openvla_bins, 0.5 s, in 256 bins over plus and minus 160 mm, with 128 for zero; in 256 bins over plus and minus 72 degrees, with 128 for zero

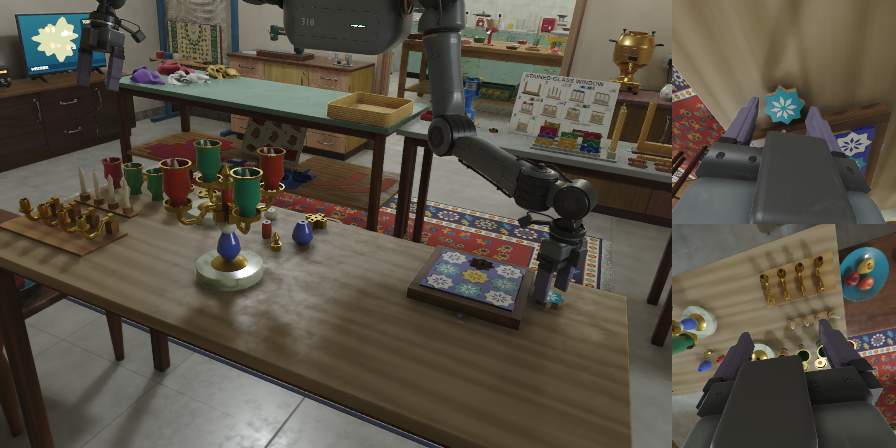R -561 -333 1230, -19 97 14, -86 -23 45, 94. L 461 140 1118, -6 91 42, -80 21 -56, 69. Base. Camera 605, 6 -91 -42

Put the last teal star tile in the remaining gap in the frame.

128 128 128 128 128 128 255 127 133 130 128 128 128 143 128 128 128
